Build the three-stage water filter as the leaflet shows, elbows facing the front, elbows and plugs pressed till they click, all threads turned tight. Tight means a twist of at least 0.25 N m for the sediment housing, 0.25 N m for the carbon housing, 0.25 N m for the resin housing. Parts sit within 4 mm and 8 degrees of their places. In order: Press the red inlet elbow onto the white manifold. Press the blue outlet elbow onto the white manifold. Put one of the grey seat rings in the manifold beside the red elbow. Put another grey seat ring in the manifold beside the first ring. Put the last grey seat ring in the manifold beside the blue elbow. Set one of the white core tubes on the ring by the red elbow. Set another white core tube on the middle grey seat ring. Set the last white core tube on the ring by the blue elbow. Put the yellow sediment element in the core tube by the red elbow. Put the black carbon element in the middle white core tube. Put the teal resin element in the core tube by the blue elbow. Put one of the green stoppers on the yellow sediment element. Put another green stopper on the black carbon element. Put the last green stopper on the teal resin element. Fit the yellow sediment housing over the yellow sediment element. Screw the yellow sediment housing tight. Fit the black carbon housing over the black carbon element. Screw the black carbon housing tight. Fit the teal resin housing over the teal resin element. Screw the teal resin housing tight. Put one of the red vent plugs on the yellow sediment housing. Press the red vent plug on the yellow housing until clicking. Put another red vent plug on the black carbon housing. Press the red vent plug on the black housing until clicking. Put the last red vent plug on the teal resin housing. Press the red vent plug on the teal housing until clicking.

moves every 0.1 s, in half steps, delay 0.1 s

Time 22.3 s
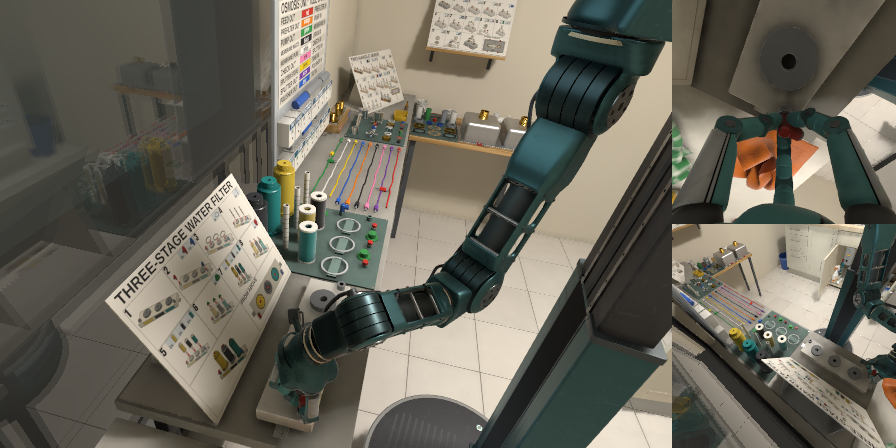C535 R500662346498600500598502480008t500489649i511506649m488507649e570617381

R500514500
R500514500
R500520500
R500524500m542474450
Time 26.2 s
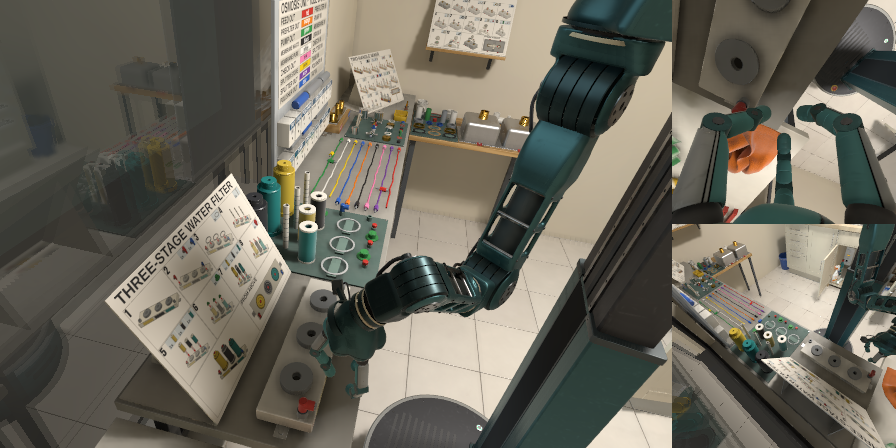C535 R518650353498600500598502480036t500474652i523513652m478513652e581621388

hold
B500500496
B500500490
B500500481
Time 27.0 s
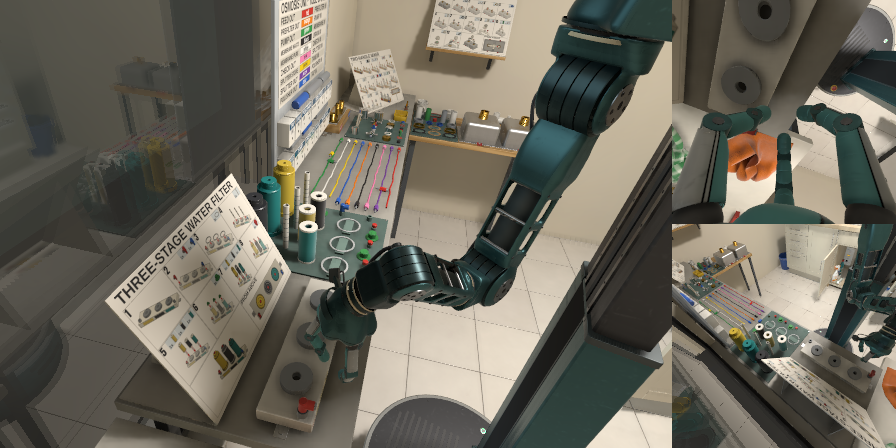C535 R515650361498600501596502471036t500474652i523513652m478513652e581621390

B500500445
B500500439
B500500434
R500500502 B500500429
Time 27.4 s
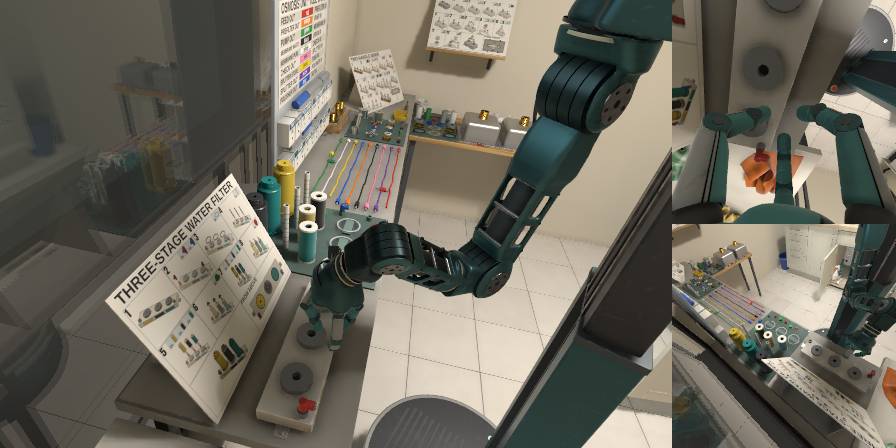C535 R511650378499600501590502456036t500474652i523513652m478513652e581621395

B500500424
B500500420
B500500417
B500500413
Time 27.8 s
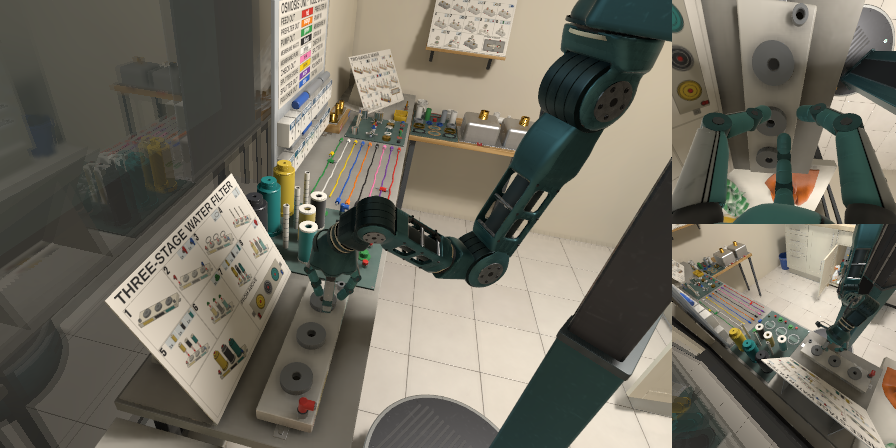C535 R510650401499600501578502438036t500474652i523513652m478513652e582621403

B500500411
B500500411
B500500410
B500500410
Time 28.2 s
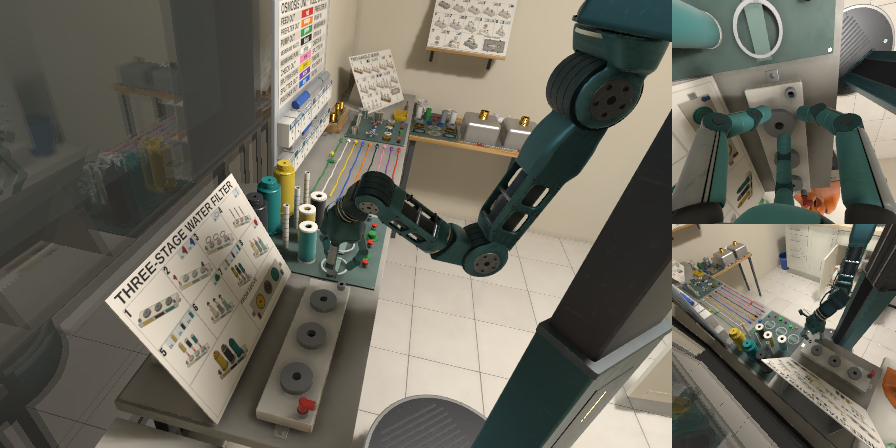C535 R515650427499600501560502420036t500474652i523513652m478513652e585621411

B500500411
B500500413
B500500415
B500500418
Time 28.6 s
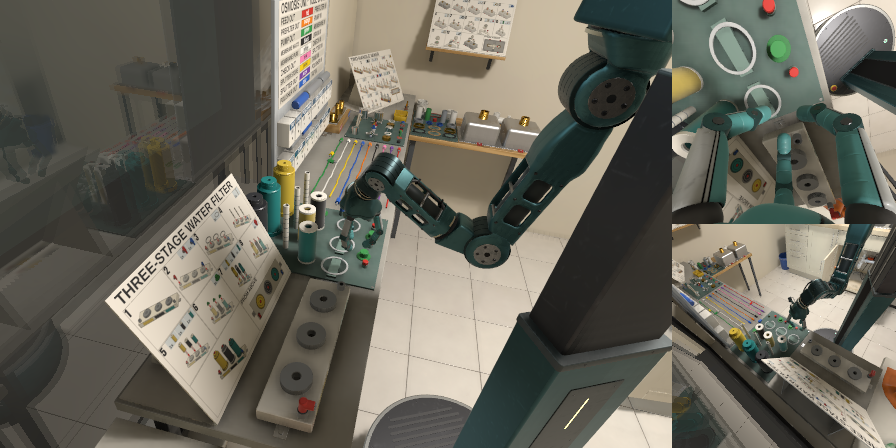C535 R527650451499600501539502408036t500474652i523513652m478513652e590621418

B500500421
B500500426
B500500430
B500500437
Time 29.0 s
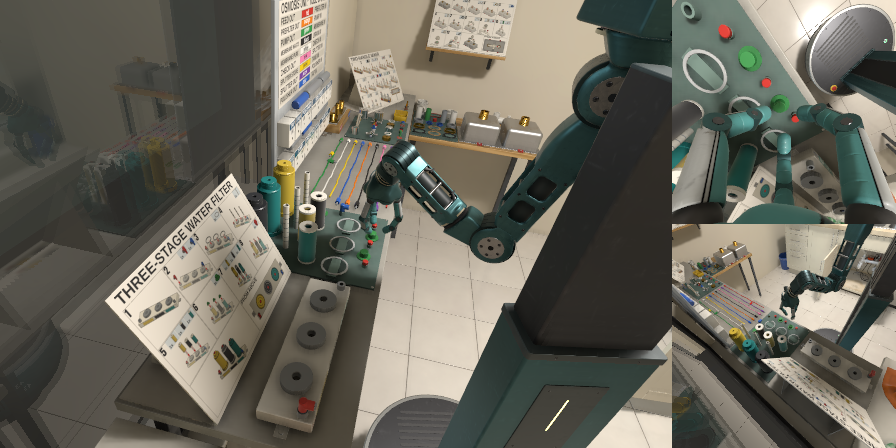C535 R542650469500600502518502402036t500474652i523513652m478513652e596621423

B500500442
B500500449
B500500455
B500500462
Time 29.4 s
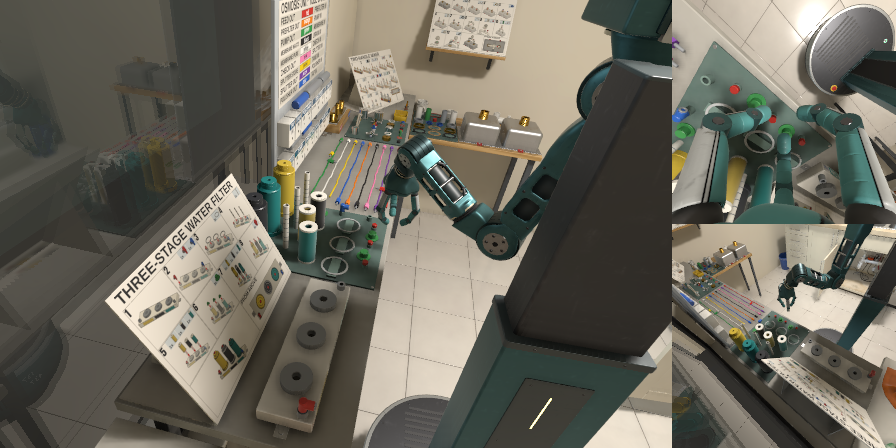C535 R555650480500600502502502400036t500474652i523513652m478513652e602621425

R498500500 B500500469
B500500478
B500500486
R498498498 B500500493
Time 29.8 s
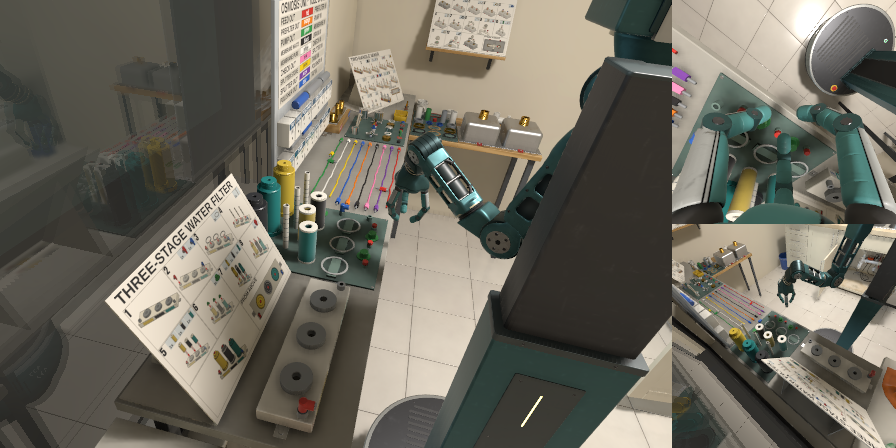C535 R562650485500600502493502400036t500474652i523513652m478513652e605621427

B503500503
B509500517
B517500533
B524501547
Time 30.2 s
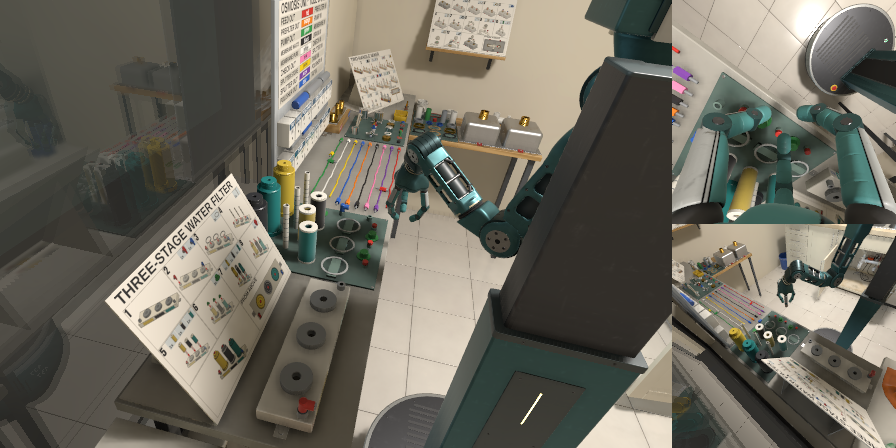C535 R560649485500600502495502400036t500474652i523513652m478513652e605621428

B530502559
R498502502 B535502569
B539503574
B541503577
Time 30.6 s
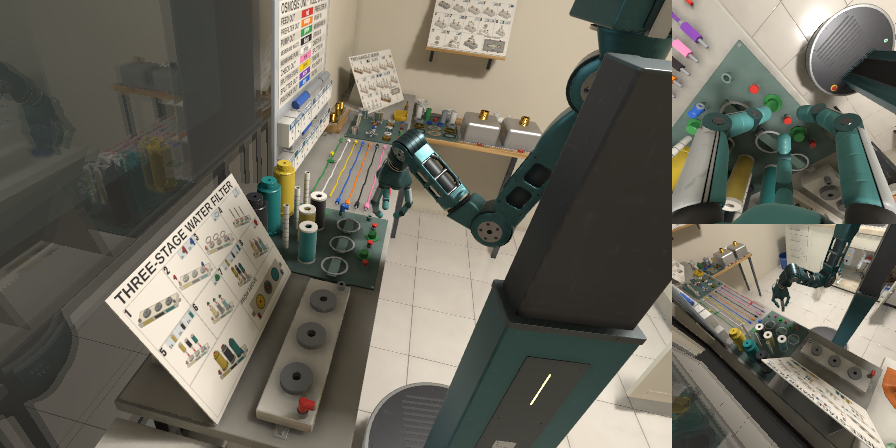C535 R547649487500600502513502401036t500474652i523513652m478513652e601621437

B542503578
B540503576
B538503572
B533502563
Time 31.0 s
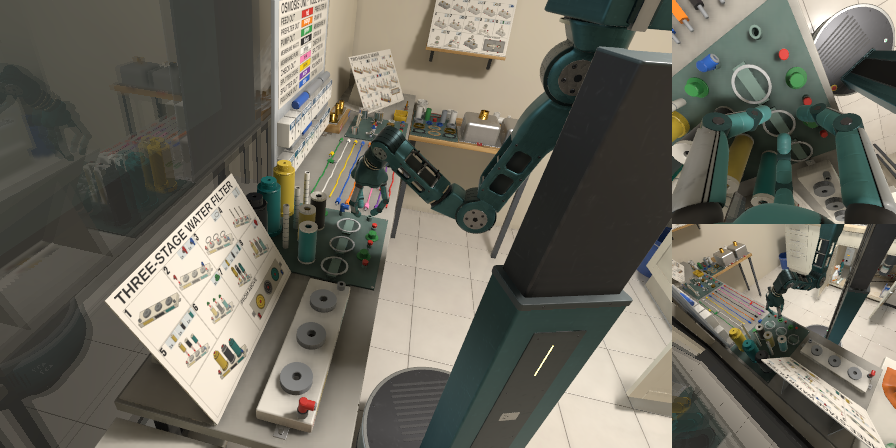C535 R533650487500600502532502405036t500474652i523513652m478513652e594621450

B528502552
B521501540
R502500498 B515501527
B507501511
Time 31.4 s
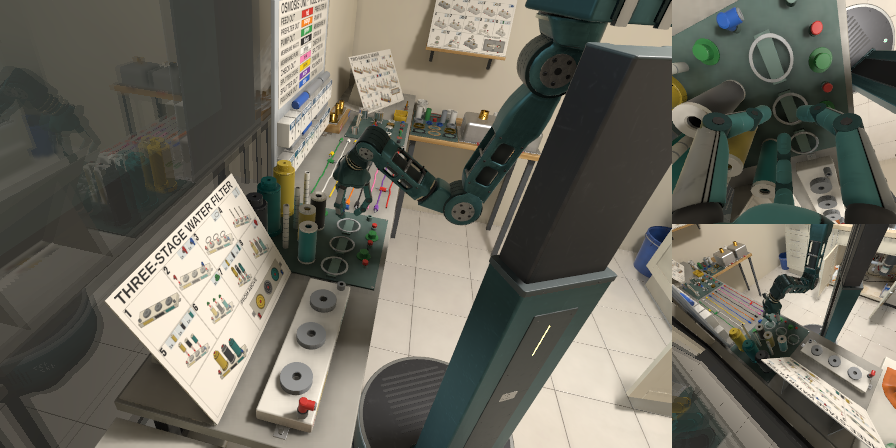C535 R521650484500600501546501411036t500474652i523513652m478513652e588621457

R502500500
R502498500
hold
hold
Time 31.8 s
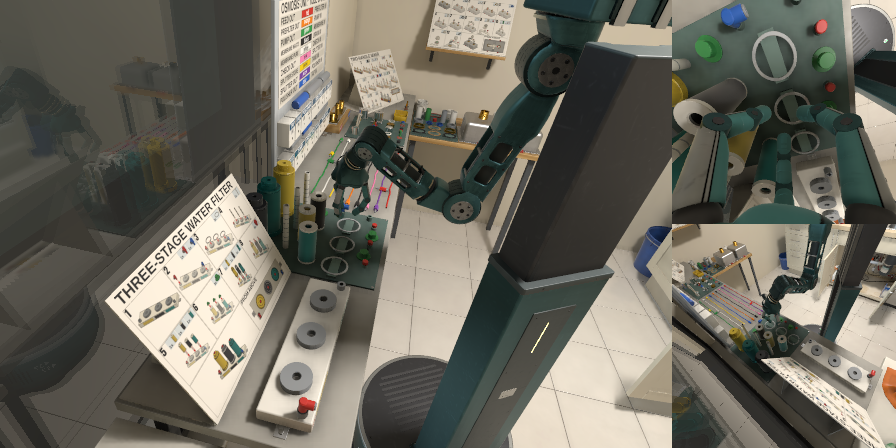C535 R520650484499600502548502412036t500474652i523513652m478513652e587621459

hold
R494484501497506505500t500502500i498499500m501500501 B500500500
R487466496493512509500t500504499i495497498m504498499
R473458492485526520500t500515494i481489491m518490491
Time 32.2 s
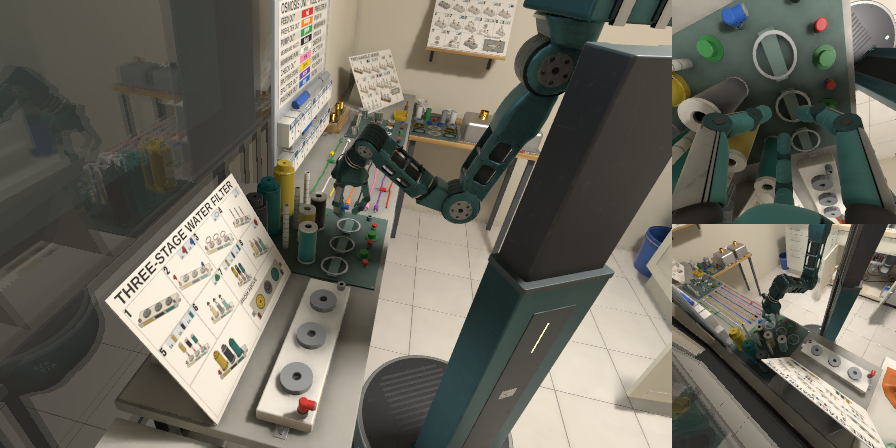C535 R519648484497600500546501411034t500475652i522513652m478513652e586621459

R458462490478538531500t500503499i496498498m505497498
R445464493471552540500t500511495i486492493m514492493
R437466496466560545500t500493504i509505505m491505505
R434466505462564548500t500494503
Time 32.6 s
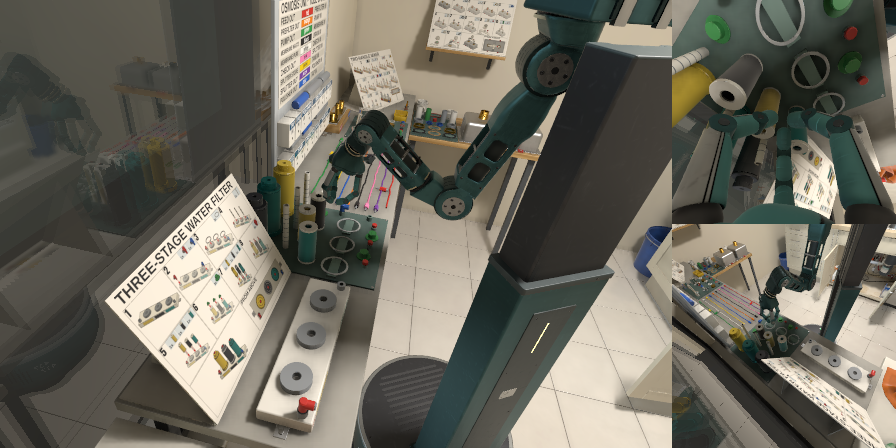C535 R509640482473596488519493402008t500485649i510506647m490506647e582620460

R433464513462566550500
R438462523462568548500i505503502
R444462530460568546500
R451460539460568546500
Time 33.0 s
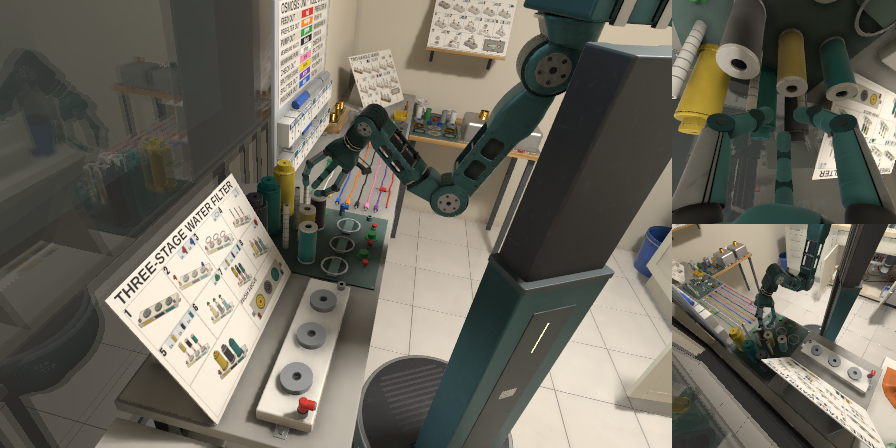C535 R495632485437576486480466408029t500477652i519511652m480512652e581619462

R456460548460568546500
R465460555460568544500
R474462562457570542500
R483464567457570540500
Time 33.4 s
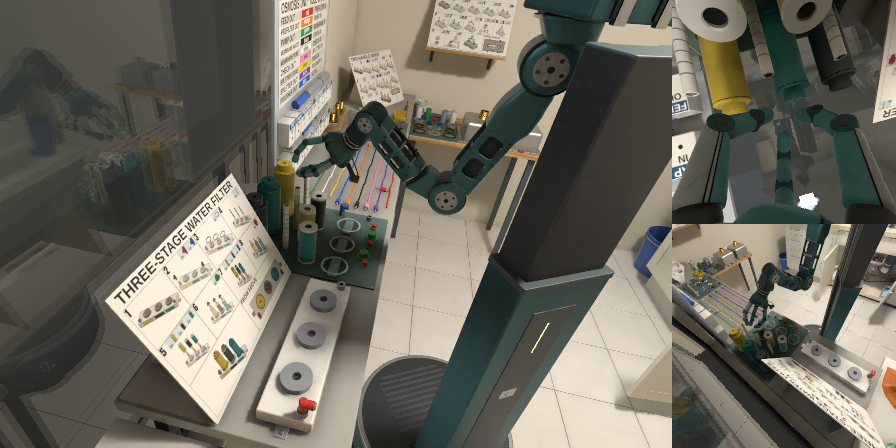C535 R486623495414551504458433438030t500477652i520511652m480512652e580619464

R493468570457570540500
R504474570457570538500
R512480573455570538500
R520486572455570536500
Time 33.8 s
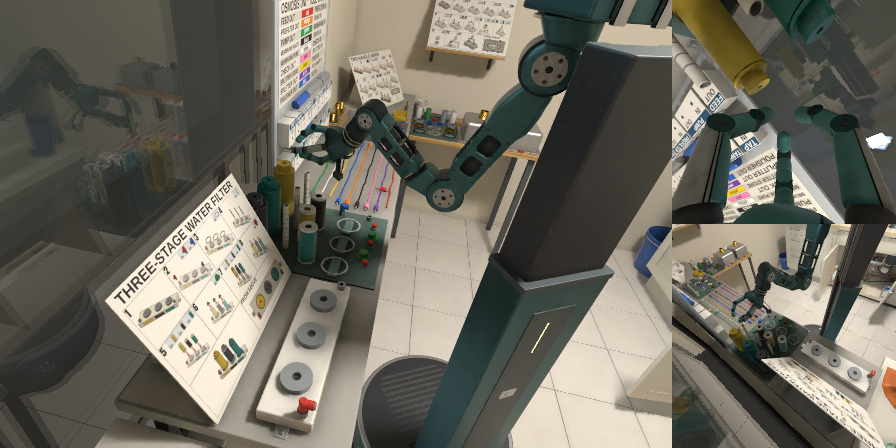C535 R485616511412532536461409484030t500477652i520511652m480512652e580618466

R528492571455570536500
R533498566452570535500
R541506563452570535500
R546512554452570533500
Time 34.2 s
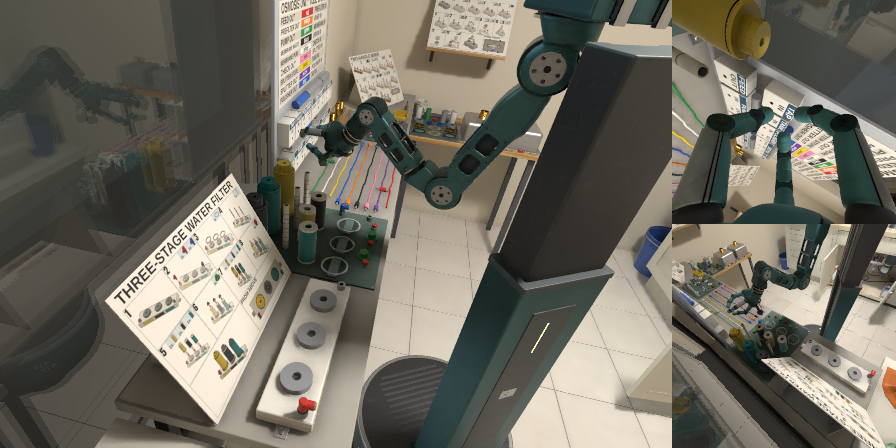C535 R490615524427528562484404524030t500477652i520511652m480512652e579618469

R551520548452570531500
R552526537449570529500
R552532529449570529500
R551534519449570527500
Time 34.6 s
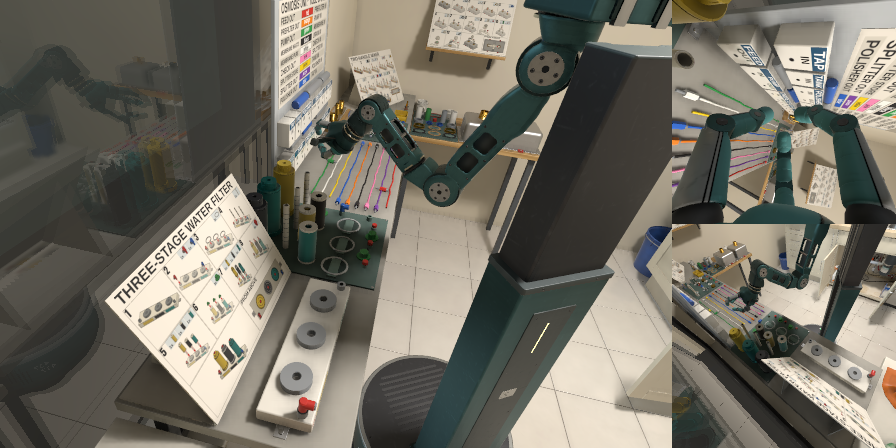C535 R500619534456540580524419554030t500477652i520511652m480512652e579617471

R550536511447570527500
R546538500447570527500
R543538490447570525500
R537538479445570524500
